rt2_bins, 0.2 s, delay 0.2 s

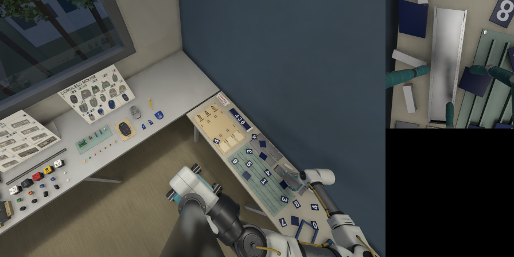R 518 -408 22, -1 0 -100, -88 47 1, 81, tips 0 -48 200, 41 23 199, -41 23 199. Base. Camera 20 28 1143, 26 26 -93, 69 -72 -1

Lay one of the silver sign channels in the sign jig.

0 128 128 128 129 128 135 137 128 128 128 128 128 128 128 128 128 128 128 128
